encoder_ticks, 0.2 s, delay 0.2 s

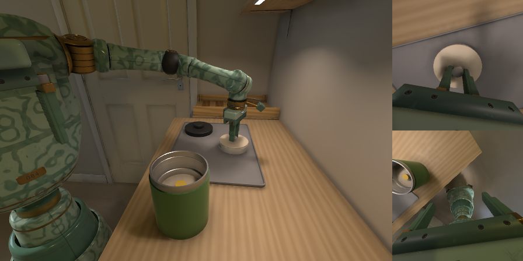R joints 123 19 -99 98 -99 105 -137, 436 -44 277, 0 0 -100, 0 -100 0, 110. L joints 80 66 -84 67 116 -93 29, 497 536 52, 0 0 -100, 0 -100 0, 25. Torso joints 332. Camera 724 -60 392, -51 74 -45, 83 56 -2
3443,2268,926,3163,916,3247,488,110,2963,2797,1089,2812,3364,985,2380,25,332

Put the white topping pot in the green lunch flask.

3443,2268,926,3163,916,3247,488,110,3014,2815,1096,2875,3393,904,2460,0,332
